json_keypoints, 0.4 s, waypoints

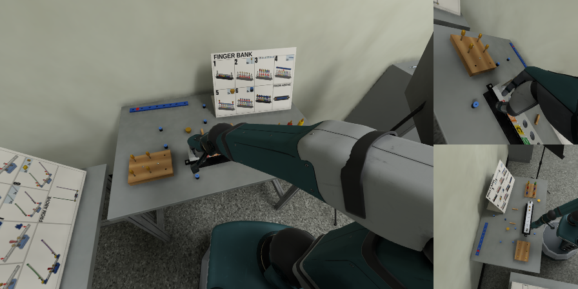R 341 268 909, 0 -1 -100, 74 67 -1, 8, tips 15 30 124, 15 63 125, 6 43 74. Base. Head 5 53. Camera 14 179 1424, 61 5 -79, 8 -100 0
{"arm": {"points": [341.2, 269.5, 1028.6, 331.0, 259.1, 908.6, 351.6, 277.7, 908.5], "thumb": [14.7, 30.4, 124.1], "index": [15.2, 63.1, 125.3], "middle": [6.5, 43.3, 74.3]}, "base": [0.0, 0.0, 0.000], "head": [0.079, 0.919]}

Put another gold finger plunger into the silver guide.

{"arm": {"points": [307.4, 418.1, 1020.0, 300.0, 406.1, 900.0, 315.1, 429.8, 900.0], "thumb": [14.5, 30.2, 124.1], "index": [15.0, 62.8, 125.2], "middle": [6.5, 42.7, 73.8]}}
